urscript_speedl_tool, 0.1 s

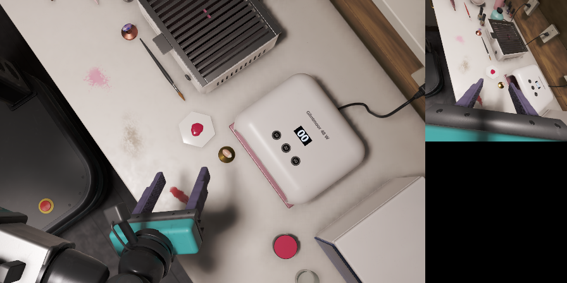R -51 782 26, 20 77 60, 94 -32 9, 73. Camera 938, 0 99 12, 100 0 0

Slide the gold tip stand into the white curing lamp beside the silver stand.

speedl(in_tool([-0.024, 0.012, 0.094, -0.31, 0.42, 0.49]), a=5)
rq_move(122)
